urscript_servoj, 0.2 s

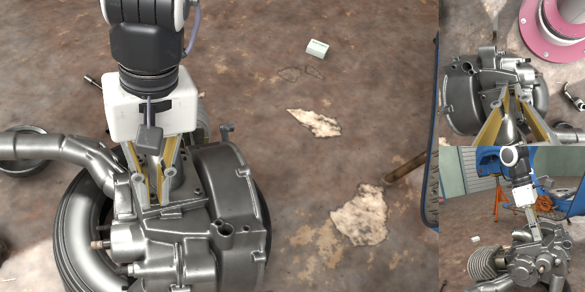R joints 33 101 72 -26 18 -22, 343 -256 341, -21 -2 -98, -25 97 3, 13. Camera 24 -275 871, 60 -11 -79, -4 -99 10
servoj([0.5800, 1.7677, 1.2601, -0.4557, 0.3057, -0.3918])
rq_move(232)

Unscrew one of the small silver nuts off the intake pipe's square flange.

servoj([0.5844, 1.7687, 1.2523, -0.4375, 0.3092, -0.8968])
rq_move(242)
